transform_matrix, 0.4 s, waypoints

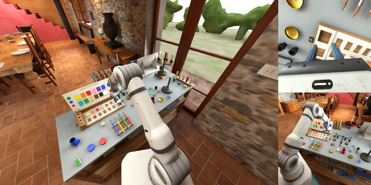R 635 253 84, 1 0 -100, -80 60 -1, 44. Base. Camera 6 138 745, 72 -11 -68, -15 -99 0
matrix: -0.600 -0.800 0.006 0.635 -0.800 0.600 -0.002 0.253 -0.002 -0.006 -1.000 0.084; gripper: 0.044
base: 0.000 0.000 0.000

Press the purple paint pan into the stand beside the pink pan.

matrix: -0.281 -0.960 0.005 0.662 -0.960 0.281 -0.006 0.108 0.004 -0.007 -1.000 0.082
